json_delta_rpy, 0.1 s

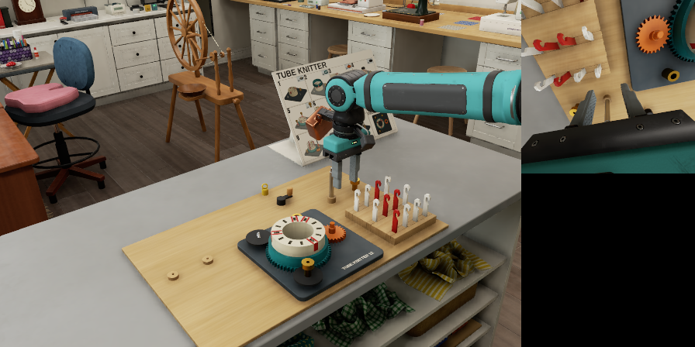R 609 55 107, -1 1 -100, 5 100 1, 44. Camera -82 839 674, 71 -54 -46, -63 -78 -5

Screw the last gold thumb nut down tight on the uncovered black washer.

{"arm": {"position": {"x": 11.5, "y": -21.7, "z": -2.4}, "rotation": {"roll": -0.1, "pitch": -0.1, "yaw": 7.5}}}
